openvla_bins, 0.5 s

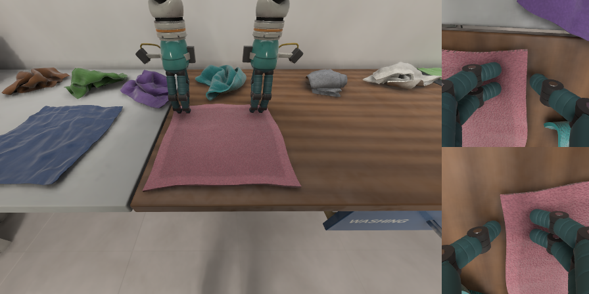R 95 -119 426, -1 75 66, 0 66 -75, 30, tips 0 -24 146, 12 23 146, -12 23 147. L -98 -117 422, 1 74 67, 0 -67 74, 29, tips 0 24 146, 12 -22 146, -12 -22 146. Base. Head 0 45. Camera 1035, 0 -71 -71

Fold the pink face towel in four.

128 130 129 128 128 128 62 128 128 128 128 128 128 128 129 128 128 130 130 128 128 128 64 128 129 128 128 127 129 128 127 129 128 128 128 128 128
